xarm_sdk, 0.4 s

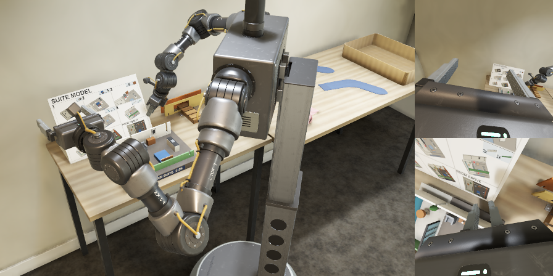R 547 -292 943, 44 -3 -90, -8 -100 0, 22. L 465 442 1406, 82 -56 -7, -57 -82 -6, 110. Base. Camera -134 1226 2022, 21 -77 -60, -97 -26 1
right.set_servo_cartesian([547.3, -292.3, 942.9, -179.8, -26.2, -4.6])
right.set_gripper_position(173)
left.set_servo_cartesian([465.3, 441.9, 1406.1, -138.1, -84.6, -76.2])
left.set_gripper_position(850)
base.move(0.0, 0.0, 0.0)

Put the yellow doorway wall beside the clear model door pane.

right.set_servo_cartesian([530.0, -350.1, 942.6, -180.2, -26.2, -32.0])
left.set_servo_cartesian([465.5, 441.6, 1406.2, -138.2, -84.6, -76.2])
base.move(-0.1, 0.0, 0.0)
